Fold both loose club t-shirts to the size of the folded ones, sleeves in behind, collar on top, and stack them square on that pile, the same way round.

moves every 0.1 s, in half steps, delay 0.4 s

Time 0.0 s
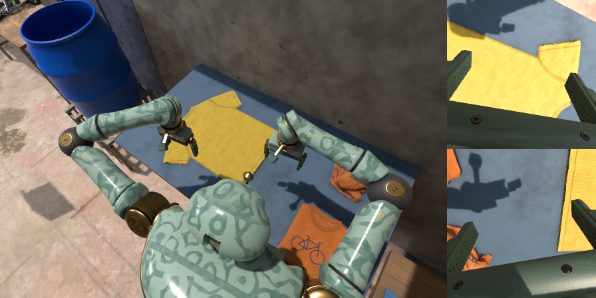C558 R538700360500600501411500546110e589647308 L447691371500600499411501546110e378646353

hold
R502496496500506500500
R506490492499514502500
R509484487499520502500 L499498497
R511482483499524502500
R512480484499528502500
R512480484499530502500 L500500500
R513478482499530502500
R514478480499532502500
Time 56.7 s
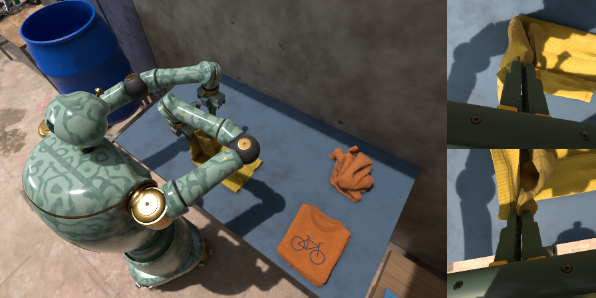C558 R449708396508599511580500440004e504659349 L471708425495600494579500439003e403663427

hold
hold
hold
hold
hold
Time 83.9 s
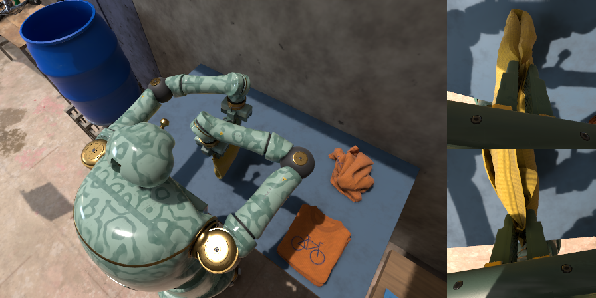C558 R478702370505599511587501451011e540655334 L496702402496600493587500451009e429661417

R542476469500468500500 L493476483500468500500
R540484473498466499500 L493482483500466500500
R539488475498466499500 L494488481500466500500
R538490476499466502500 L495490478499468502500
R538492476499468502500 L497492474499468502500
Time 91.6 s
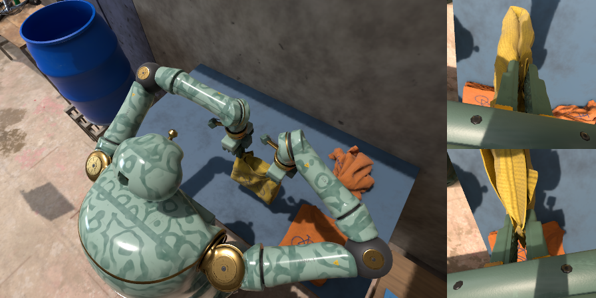C558 R530690338490599507561500579011e569650271 L502689360507600494561500579008e435629397

B485453500
B485453499
B485454499
B486455499
B486457499
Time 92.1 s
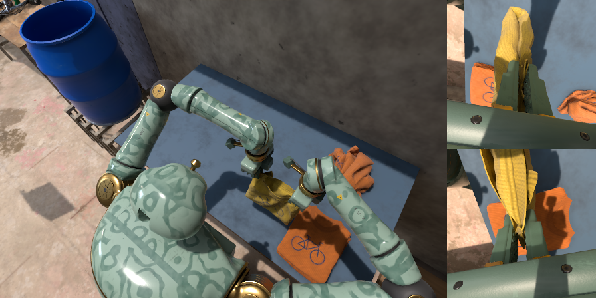C558 R546690315490599507561500579011e586650246 L518689338507600495561500579008e452629372

B487461500
B489465500
B491469500
B492475500
B494481499
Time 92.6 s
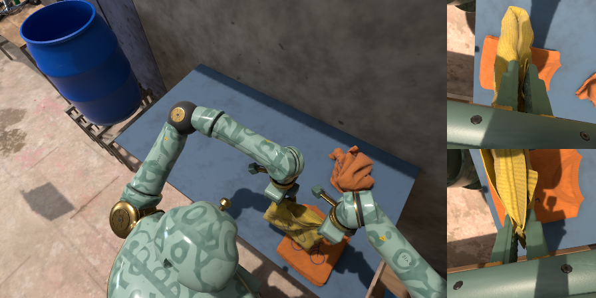C558 R560690296490599507562500579011e598650229 L532689318507600495561500579008e465629356

B496487499
B498493500
hold
hold
hold
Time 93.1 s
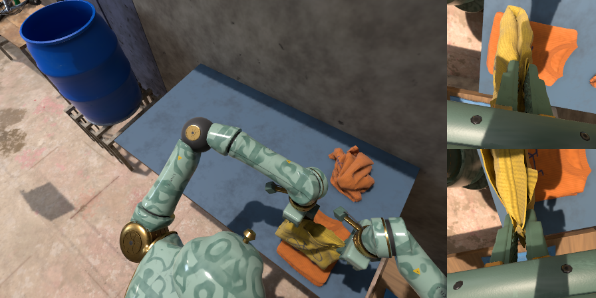C558 R570690283490599508562500579011e608650216 L541689305507600495561500579008e474629343

hold
hold
hold
hold
hold
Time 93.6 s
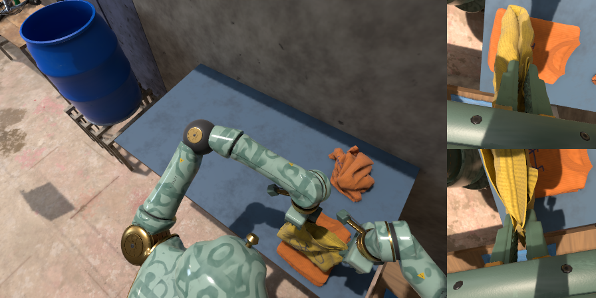C558 R570690281490599507562500579011e609650215 L542689304507600494561500579008e475629341

hold
R496500489 L494500486
R493500479 L489500472
R492500471500498500500 L485502466
R489502472 L485504466
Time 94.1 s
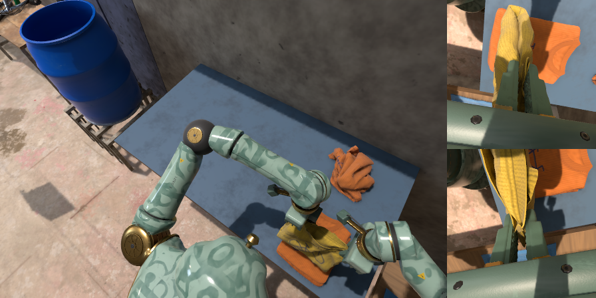C558 R570690281490599507562500579011e609650215 L542689304507600494561500579008e475629341

R490506475 L486506469
R490508475500498500500 L485510471500498500500
R489510477 L486514473
R486516478 L486518475
R487528480 L487528480
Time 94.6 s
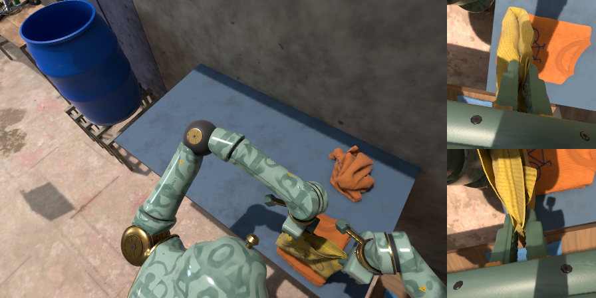C558 R569690276490599508561500579011e609651210 L539690297507600495561500579008e476628340

R489538486 L489538486
R495542496 L495542496
R503542504 L504542506
R511538514 L510540516
R515534523 L515536523
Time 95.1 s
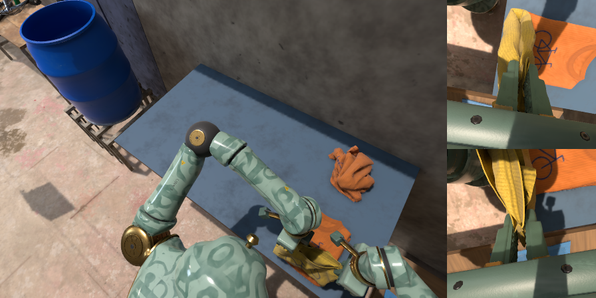C558 R566696270490599508561500579011e609654206 L536696290507600495561500579008e477628339

R520532528 L520532528
R523530531 L523530531
R523530529 L523530531
R522532528 L522532528
R520534528 L520534528
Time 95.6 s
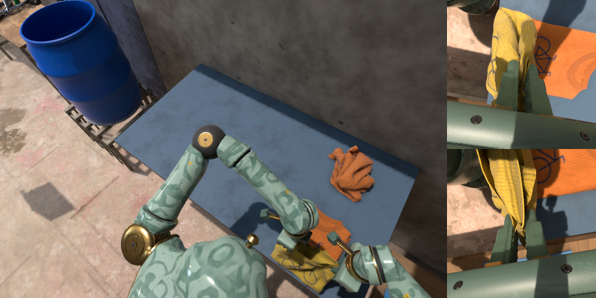C558 R568707273490599507561501579011e610659207 L538707294507600494561500579008e480635341

R518532527 L521532526
R518532527 L521532526
R520532528 L518532527
R519532525 L518532527
R519530525 L519532525
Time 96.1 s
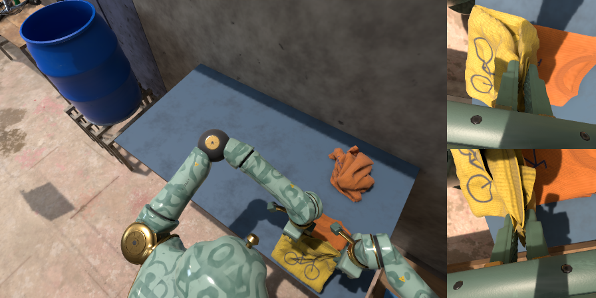C558 R574716281490599507561501579011e610662211 L544716302506600494561500579008e482643343

R517530524 L517530524
R517530524 L517530524
R516530521 L515528523
R514528520 L516528521
R514526520 L517528520
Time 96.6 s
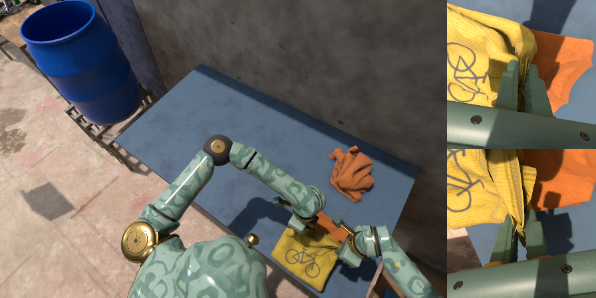C558 R580726289490599507561500579011e610667218 L550726310506600495561500579008e485653345

R514526520 L515526519
R514524518 L514524518
R512524517 L512522517
R512522517 L510522516
R511518514 L509518513
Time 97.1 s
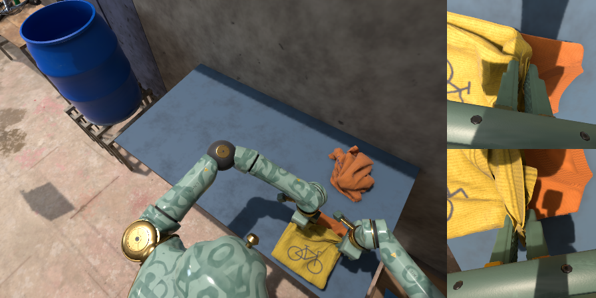C558 R584733295490599507561500579010e610670221 L554734315506600495561500579008e486659344

R505510507 L505510507
hold
hold
hold
hold
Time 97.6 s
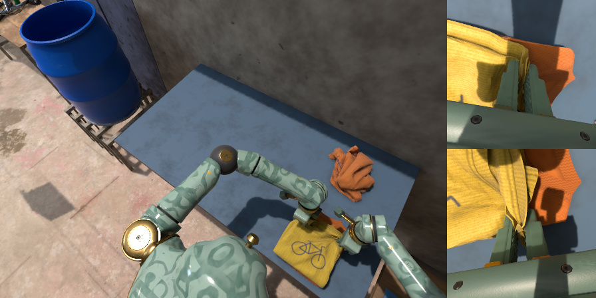C558 R588739299490599507561500579011e609673225 L557740319507600495561500579008e488665344

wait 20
R502502501 L503500504
R505502504 L506502505
R505502507 L506502505
R507502508 L505502507
R508502506501498498500 L507502508
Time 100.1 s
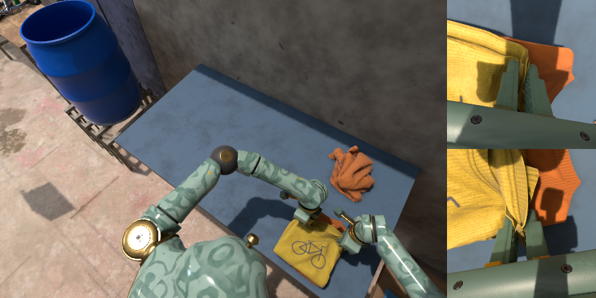C558 R588739299490599508561500579011e609673225 L558740319507600495561500579008e488665343

R508502506 L507502508
R507502508 L507502508501498498500
R505502507 L505502507
R503502504
hold
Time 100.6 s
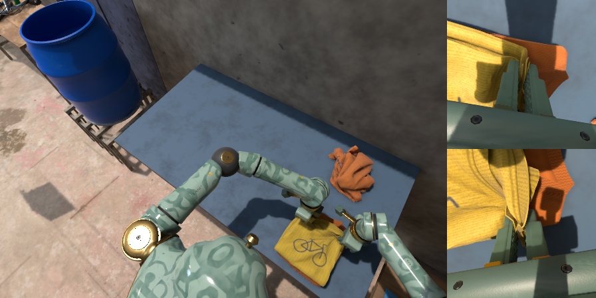C558 R589740301490599507560500580011e609673227 L560740321507600495561500579008e489666343

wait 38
R502500501500500500510 L502498501500500500510
R503498504500502500505 L503496504499500502506
R504494506501502498514 L505494504499500502515
R506492510501500498500 L507494508
R508492515500500500520 L509494513500500500533
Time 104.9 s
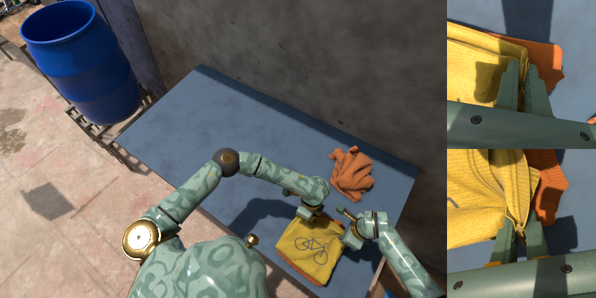C558 R590740302490599507560500580011e609673228 L561740323507600495560499580008e489667342

R513494520 L512494517
R516496521500500500510 L514494520500500500510
R516496521 L516494521
R517494524 L518496522
R520494528 L521496526
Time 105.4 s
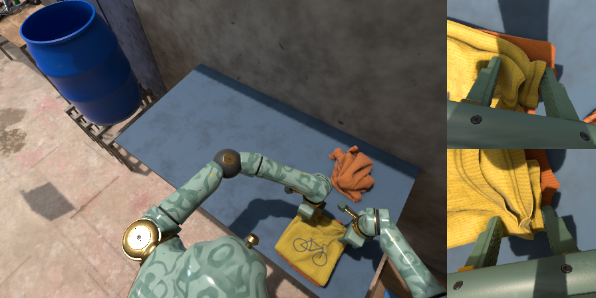C558 R592739304491599507561500579051e609673230 L562739325506600495561500580050e490667341

R522496528 L520496528
R520496528 L520496528
R520494528 L520494528
R517486524 L517488524501500498500
R514476518501500498505 L514478518501500498506
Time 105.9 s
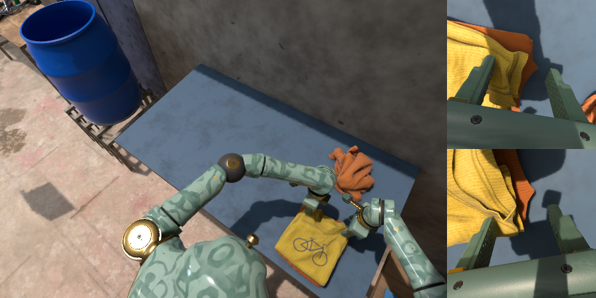C558 R597738311490599507561500579061e607672235 L567738331506600494561501580060e493669338

R506462510 L509460509
R500448500500500500516 L502446501500500500511e500466500
R493432492 L493432492e490452511
R488422483500500500517 L487424485500500500516
R484420479 L484420479
